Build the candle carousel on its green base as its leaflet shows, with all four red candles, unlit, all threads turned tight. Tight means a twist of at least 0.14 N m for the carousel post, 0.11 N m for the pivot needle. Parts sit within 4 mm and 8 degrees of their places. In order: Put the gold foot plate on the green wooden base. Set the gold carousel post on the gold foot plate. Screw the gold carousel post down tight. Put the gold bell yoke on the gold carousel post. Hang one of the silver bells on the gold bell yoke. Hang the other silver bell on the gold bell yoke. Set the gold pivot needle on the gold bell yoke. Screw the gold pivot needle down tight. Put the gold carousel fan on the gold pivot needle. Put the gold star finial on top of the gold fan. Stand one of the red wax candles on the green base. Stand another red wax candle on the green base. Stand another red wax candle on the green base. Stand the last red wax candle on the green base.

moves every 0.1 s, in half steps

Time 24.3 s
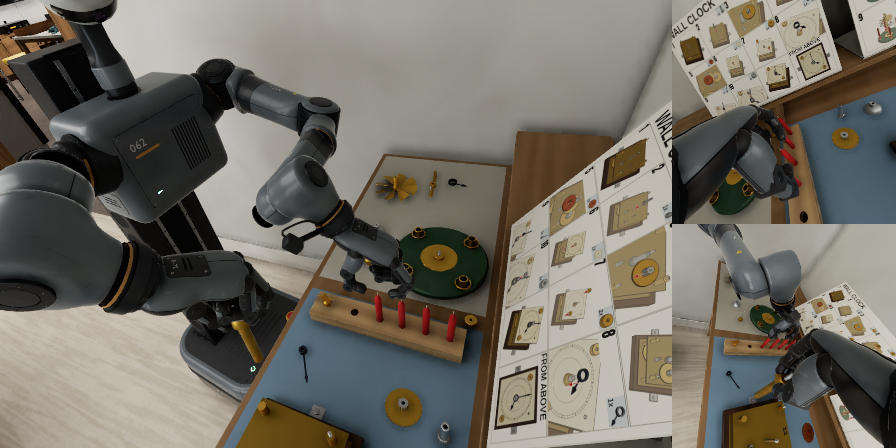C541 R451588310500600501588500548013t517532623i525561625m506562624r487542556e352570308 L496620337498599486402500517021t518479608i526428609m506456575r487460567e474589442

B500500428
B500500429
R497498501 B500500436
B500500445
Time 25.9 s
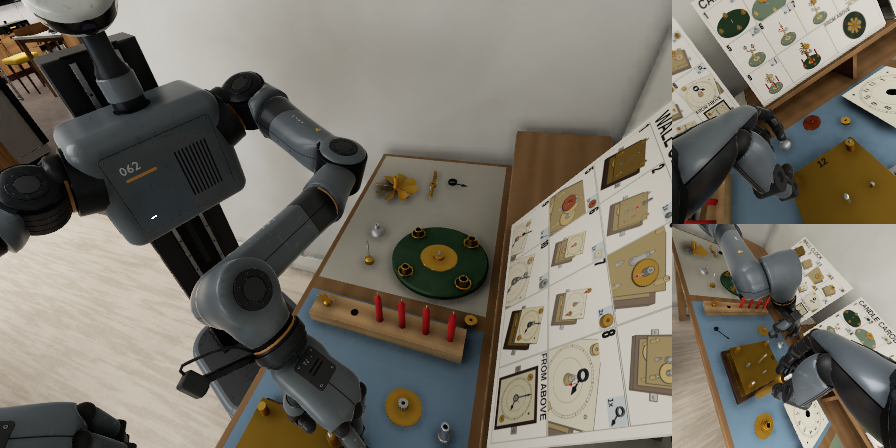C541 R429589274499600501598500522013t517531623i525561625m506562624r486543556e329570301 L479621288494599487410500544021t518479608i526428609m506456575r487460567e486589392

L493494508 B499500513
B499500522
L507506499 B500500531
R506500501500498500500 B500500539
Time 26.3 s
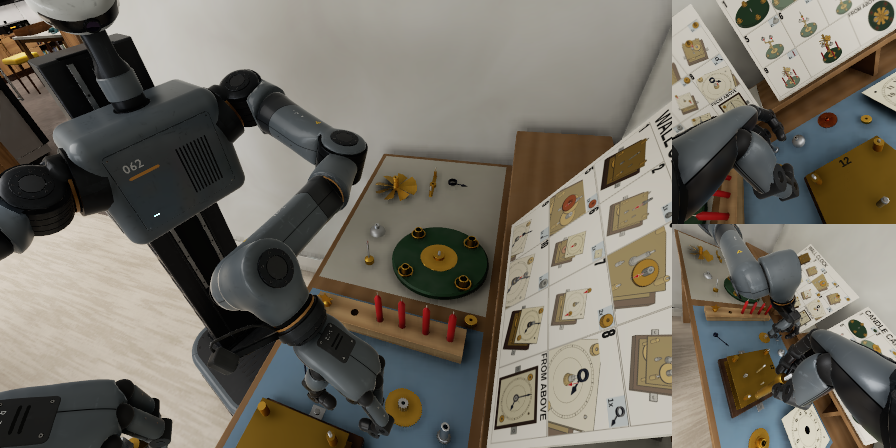C541 R439588278500600500596500529013t517531623i525561625m506562624r486543556e336570298 L488621296495599487407500537021t518479608i526428609m506456575r487460567e487589399

B500500546
R500496504 L500496504 B500500552
B500500557
B500500563
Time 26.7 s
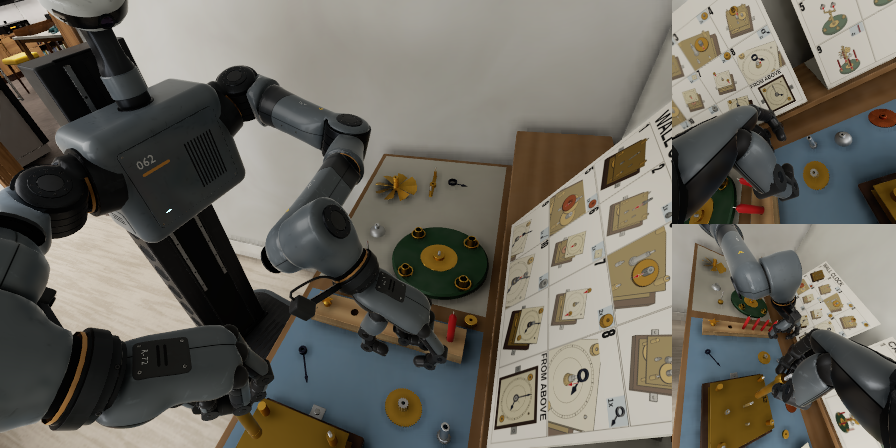C541 R461588290500600500589500545013t517531623i525561625m506562624r486543556e356570293 L507620315497599486402500522021t518479608i526428609m506456575r487460567e490589416

B500500569
R501498503 B500500573
L501498503 B500500576
B500500580
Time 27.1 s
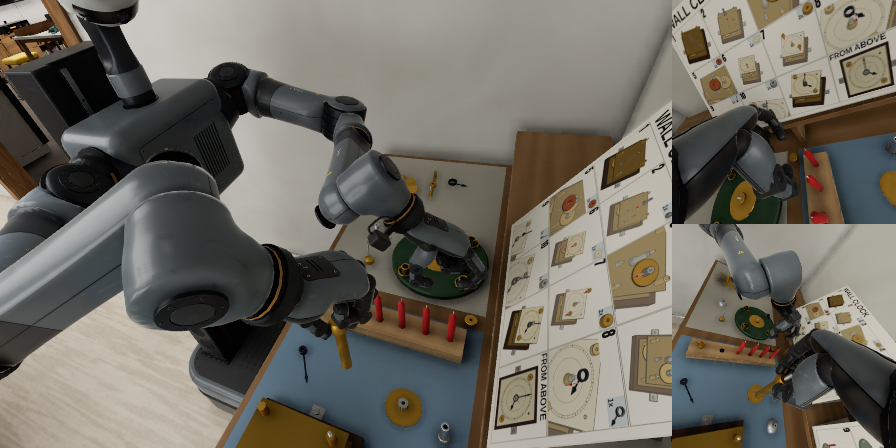C541 R489588311500600500577500564013t517531623i525561625m506562624r486543556e385570291 L528620346500599485400500499021t518479608i526428609m506456575r487460567e489589439

B500500582
B500500583
R501498503 B500500582
B500500582
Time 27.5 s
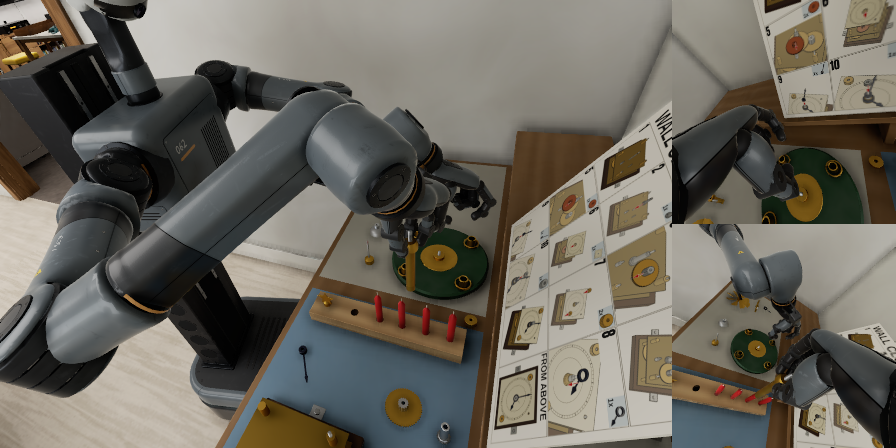C541 R514588342500600500559500581013t517531623i525561625m506562624r486543556e418570296 L543620385504599486403500475021t518479608i526428609m506456575r487460567e481589465

B500500581
R498498499 B500500578
B500500574
B500500570
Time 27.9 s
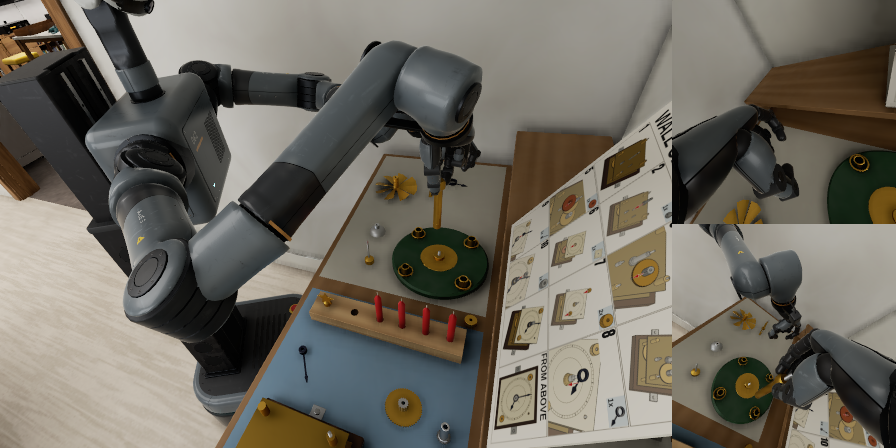C541 R529588375500600500539500592013t517531623i525561625m506562624r486543556e447570308 L547620424507599487412500453021t518479608i526428609m506456575r487460567e468589488

B500500565
Re498492499 B500500560
B500500554
R498498499 L498500499 B500500547
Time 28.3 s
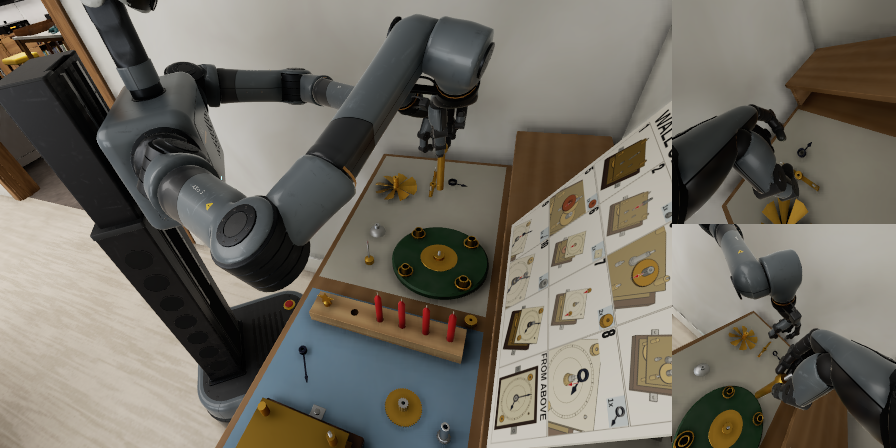C541 R535588402500600500522500598013t517531623i525561625m506562624r486543556e466569322 L544620454509599489422500438021t518479608i526428609m506456575r487460567e454589503

B500500540
R499498497 B500500532
L499498497 B500500524
R499500497 B500500516
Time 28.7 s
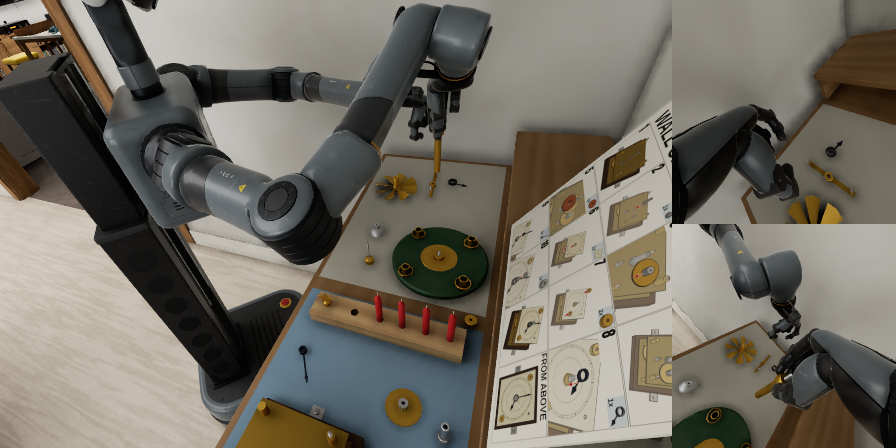C541 R536588416500600500513500599013t517531623i525561625m506562624r486543556e476569332 L540620468510599490428500431021t518479608i526428609m506456575r487460567e445589510

R497500496 L500498496 B500500508
R499498497
hold
L500500500
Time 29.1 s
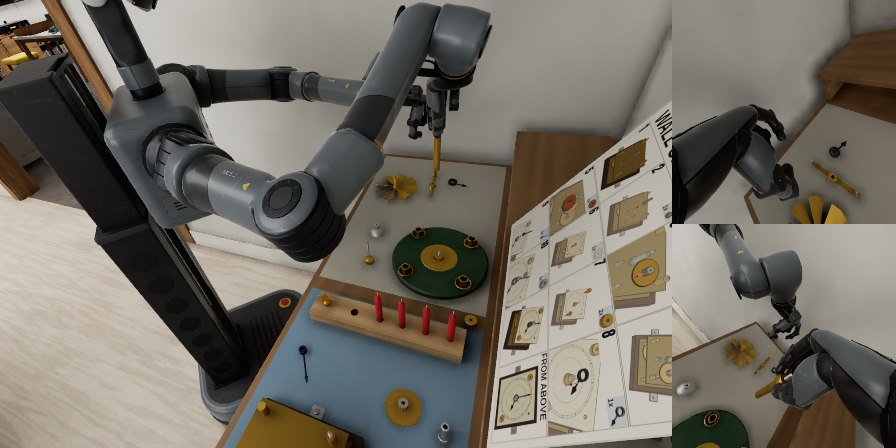C541 R536588417500600500512500599013t517531623i525561625m506562624r486543556e477569333 L540620469510599490428500430021t518479608i526428609m506456575r487460567e444589511

hold
hold
hold
hold
Re508520507
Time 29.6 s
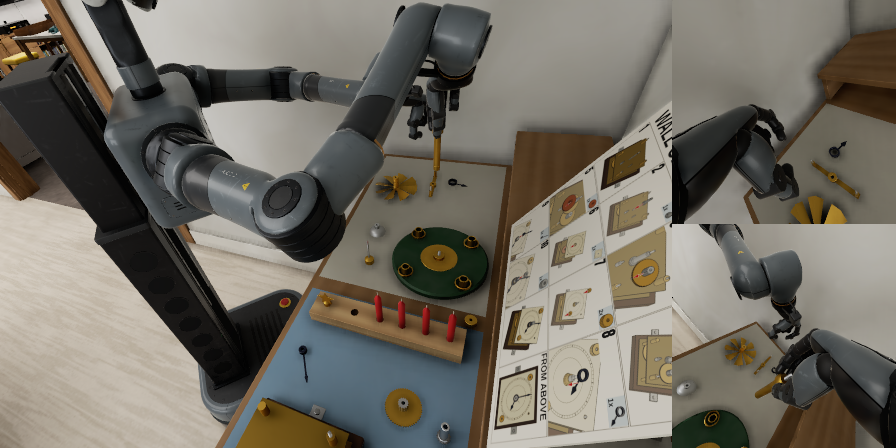C541 R536588417500600500512500599013t517531623i525561625m506562624r486543556e477569333 L540620469510599490428500430021t518479608i526428609m506456575r487460567e444589511

Re510538510 Le500500500
Re512544516
Re513544518
hold
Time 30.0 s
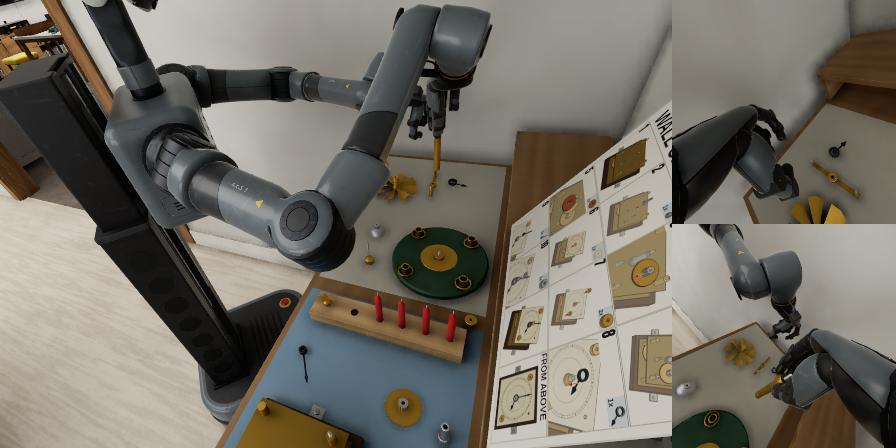C541 R536588417500600500512500599013t517531623i525561625m506562624r486543556e480578336 L540620469510599490428500430021t518479608i526428609m506456575r487460567e444589511

hold
hold
L473506478505514496500t500495500i500504500
L448512458508528490500t500490500i499510500
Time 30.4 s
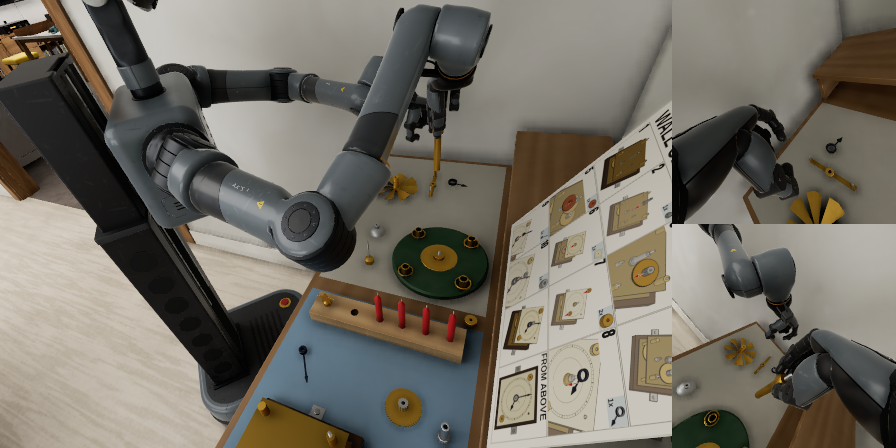C541 R536588417500600500512500599013t517531623i525561625m506562624r486543556e480579336 L536622466512599491423503436017t518477608i526430609m506456575r487460567e443590512

L438514450508532489500t500497500i500501500
L438514450510532490500t500498499i500502499m500500498r500500499e477516530
L438516450510532490500i500504500m500499500r500500501e478512527
Re501506503 L440516451509532491500t500497500i500505500r500500501e480512523
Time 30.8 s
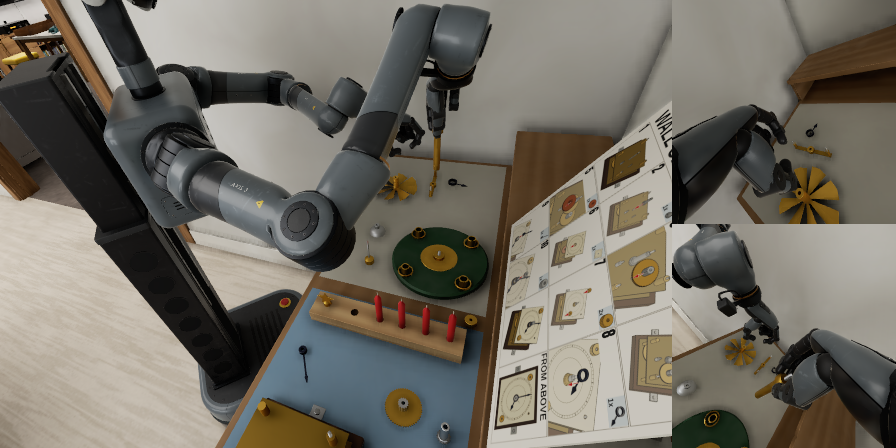C541 R536588417500600500512500599013t517531623i525561625m506562624r486543556e480579336 L523625455519598495411515457010t518473607i526436609m506456574r487460567e438595519

L442516448509532491500i500504500m500500501
L447516446508532490500t500497500i500503500
L452516442506532489500t500497500
L458516439507532488500t500497500
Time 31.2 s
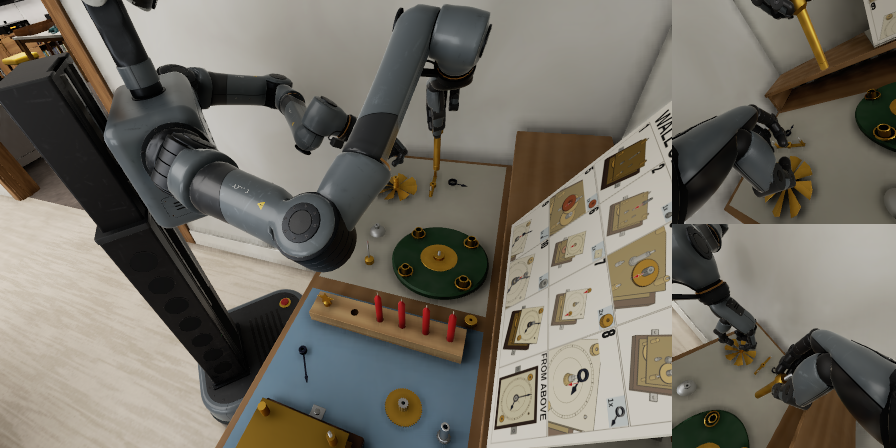C541 R536588417500600500512500599013t517531623i525561625m506562624r486543556e480580336 L512628442525597495405524481005t518469608i525440609m506456575r487460567e435598521

L464518432505534487500t500501500r500500499e500506496
L473520433504532489500t500499499i500503499m500500499r500500498e505504491
L483520431502532488500t500501500i500501500m500501500r500500499e507510483
L492518427500532487500t500498499i500502499m500500499e509510480
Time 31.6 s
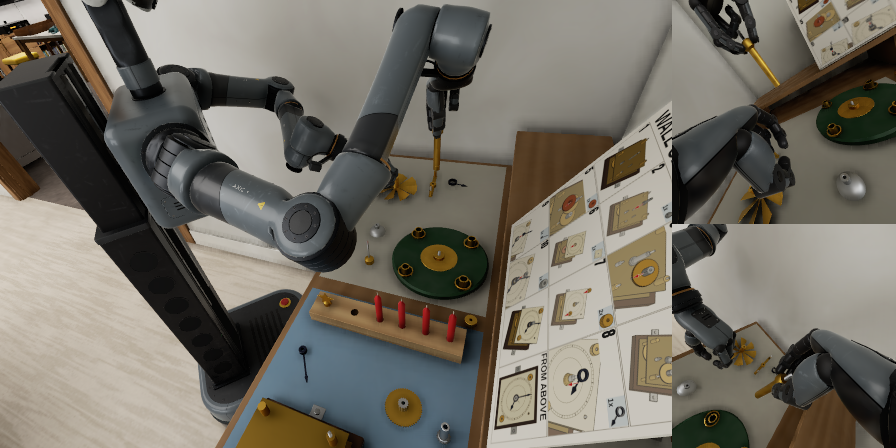C541 R536588417500600500512500599013t517531623i525561625m506562624r486543556e480580336 L507633427533594491406534506004t518469607i525441608m506457575r487460566e436600519

L501518428500532487500t500499500i500498500m500500501r500500501e512506477
L510518428500534487500e513506473
L518518430499534486500i500498501e511510472
R498502495 L524516431496532486500e512510470
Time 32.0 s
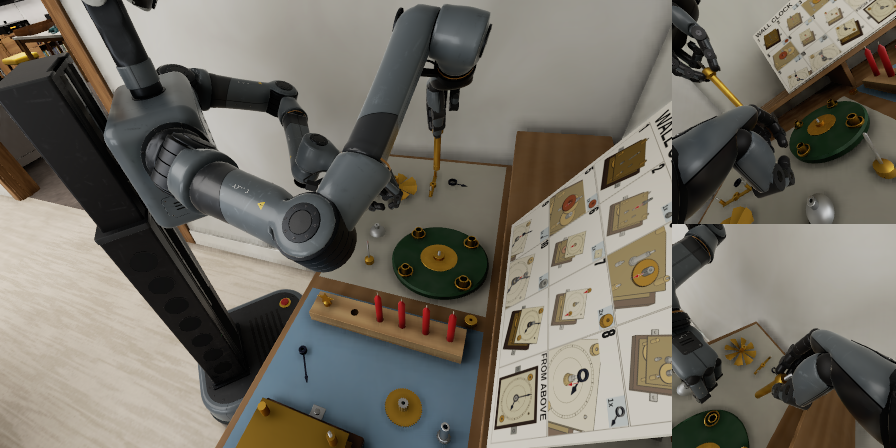C541 R536588417500600500512500599013t517531623i525561625m506562624r486543556e480579336 L510637411539590482414543529004t518468607i525440609m506456575r487460567e439601513

R496524470 L528516431494532485500e511510467
R494546444 L532514433494532485500e510510465
R492556432501500498500 L534514434494532485500
R494556428 L533516436494532485500
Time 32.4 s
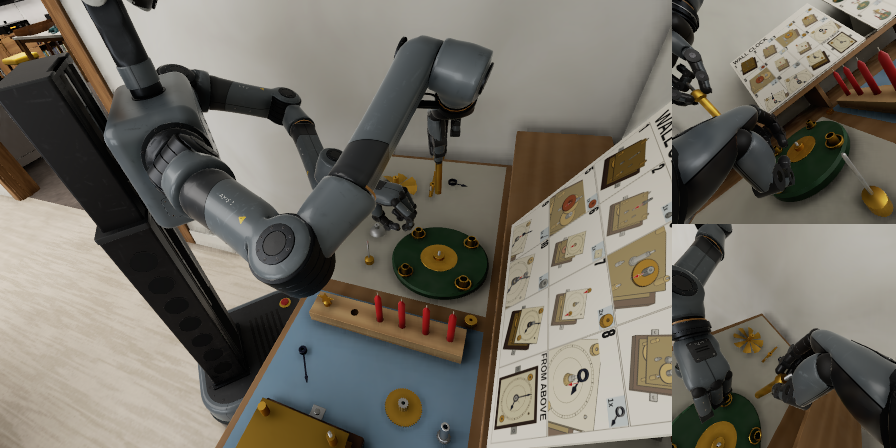C541 R535598404501600500512499599013t517531623i525561625m506562624r486543556e472581328 L517640396542585470428552546004t518468607i525439609m506456575r487460567e441603505

R493556430 L532520442495530488500
R492558432 L528524454496526491500
R492558432 L517532473497516494500
R493554437500500500500 L506536489
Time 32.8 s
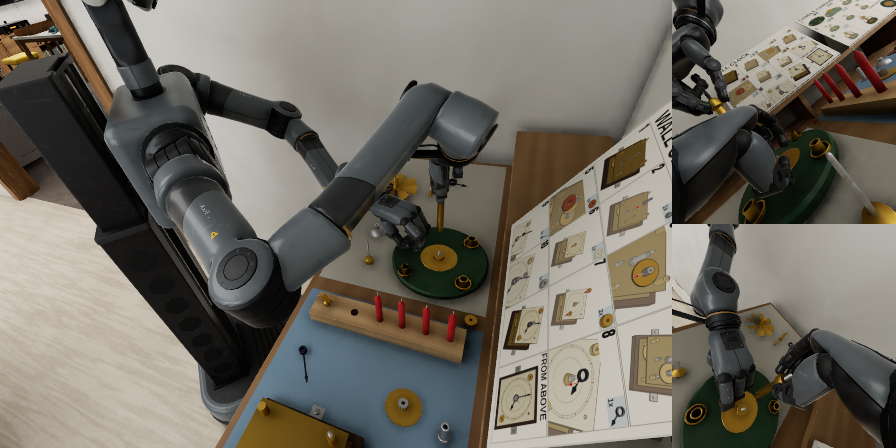C541 R534611389501600501512499599013t517531623i525561625m506562624r486543556e461582319 L521646386542582462440557556004t518468607i525439609m506456575r487460567e441610495

R493550458 L502526501
R496542482 L501508503
R500522496
R500506500
